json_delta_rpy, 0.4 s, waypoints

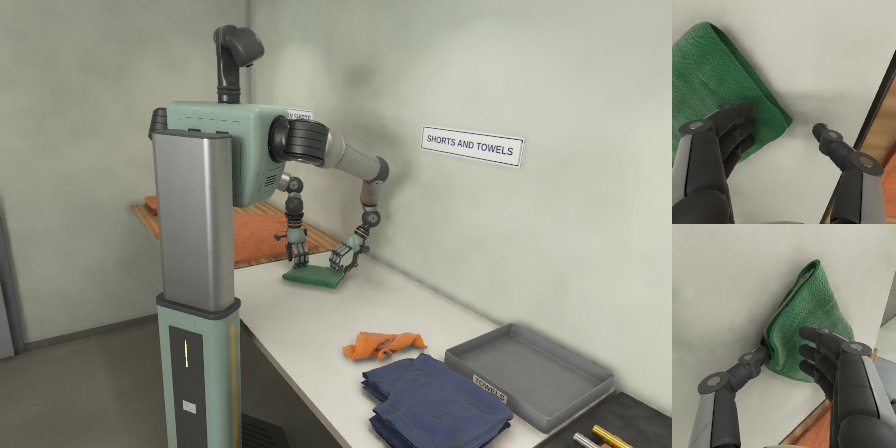R 493 -200 43, -45 35 -82, -64 51 57, 34, tips 0 -27 145, 23 25 147, 0 25 147, -23 25 147. L 484 -3 37, -2 -5 -100, 57 82 -5, 67, tips 0 43 145, 23 -42 147, 0 -41 146, -23 -42 147. Base. Camera -1009 -755 722, 89 35 -30, 37 -93 5

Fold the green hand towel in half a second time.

{"right": {"position": {"x": -11.4, "y": 7.2, "z": 3.6}, "rotation": {"roll": -1.2, "pitch": -1.1, "yaw": 0.1}, "thumb": {"thumb_x": 0.0, "thumb_y": -0.5, "thumb_z": 0.6}, "index": {"index_x": 0.0, "index_y": 0.4, "index_z": -0.4}, "middle": {"middle_x": 0.0, "middle_y": 0.4, "middle_z": 0.1}, "ring": {"ring_x": 0.0, "ring_y": 0.4, "ring_z": -0.4}}, "left": {"thumb": {"thumb_x": 0.0, "thumb_y": -0.4, "thumb_z": 0.0}, "index": {"index_x": 0.0, "index_y": -0.3, "index_z": 0.0}, "middle": {"middle_x": 0.0, "middle_y": -0.4, "middle_z": 0.0}, "ring": {"ring_x": 0.0, "ring_y": -0.4, "ring_z": 0.0}}, "base": {"forward": 0.0, "left": 0.1, "turn_left": 0.0}}
